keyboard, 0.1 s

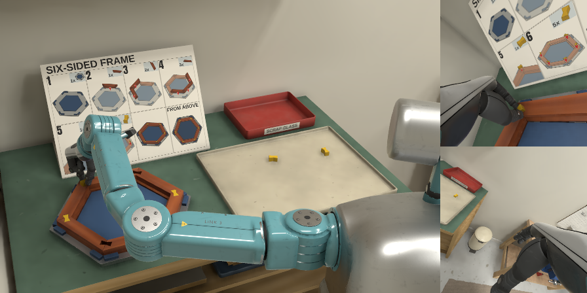R 747 591 1044, 0 100 0, -3 0 100, 96, tips 15 -12 123, 21 106 124, 4 106 125. L -319 842 1097, 1 100 1, 82 0 -57, 0, tips 16 -37 125, 16 -56 126, 6 -45 62. Base. Camera 891, 1 56 83, 100 -3 0

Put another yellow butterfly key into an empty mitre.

L> thumb 0 1 0 index 0 -1 0
